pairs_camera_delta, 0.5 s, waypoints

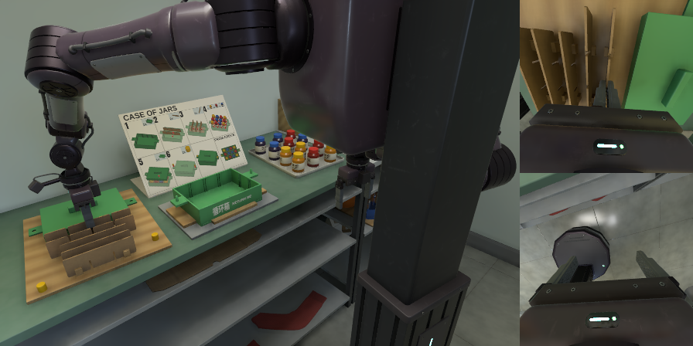R 303 86 1053, 4 90 43, 88 -24 42, 110. L -465 136 890, 3 90 44, -56 -35 75, 2. Base. Camera 1349, -4 -90 -43

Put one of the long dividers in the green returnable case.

R: position x=+1 y=+0 z=-1 rotation rx=+0.0 ry=+0.0 rz=+0.1 | L: position x=+37 y=-78 z=-26 rotation rx=-0.6 ry=-0.3 rz=-0.3 grip=-2 | base forward=+0 left=+0 turn_left=+0.0
